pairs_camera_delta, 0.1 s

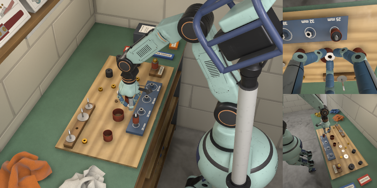R -51 49 1590, 0 72 70, -78 44 -45, 18, tips 0 -17 146, 15 8 146, -16 9 146. Base. Camera 1268, 0 -72 -69

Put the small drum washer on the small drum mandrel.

position x=+9 y=+7 z=-19 rotation rx=-0.4 ry=+0.2 rz=-0.3 grip=-15 thumb thumb_x=+0 thumb_y=+5 thumb_z=-2 index index_x=-6 index_y=-3 index_z=-3 middle middle_x=+6 middle_y=-3 middle_z=-3 | base forward=+0 left=+0 turn_left=+0.0
